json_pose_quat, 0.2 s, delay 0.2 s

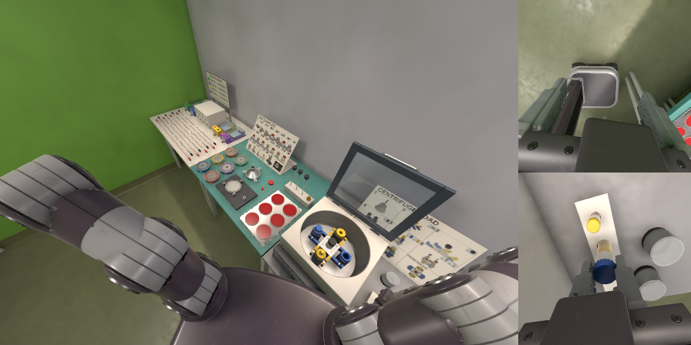R 203 -408 893, 0 0 -100, -60 -80 0, 29. L 102 484 1067, 0 1 -100, 98 -18 0, 94. Base. Camera 18 20 1732, 66 18 -73, 26 -97 0
{"right": {"position": [0.203, -0.408, 0.893], "rotation": [0.001, 0.949, -0.314, 0.000], "gripper": 0.029}, "left": {"position": [0.102, 0.484, 1.067], "rotation": [0.004, -0.767, -0.641, -0.003], "gripper": 0.094}, "base": [0.000, 0.000, 0.000]}

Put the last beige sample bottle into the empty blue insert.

{"right": {"position": [0.217, -0.399, 0.970], "rotation": [-0.003, 0.949, -0.314, -0.003], "gripper": 0.025}, "left": {"position": [0.101, 0.484, 1.067]}}
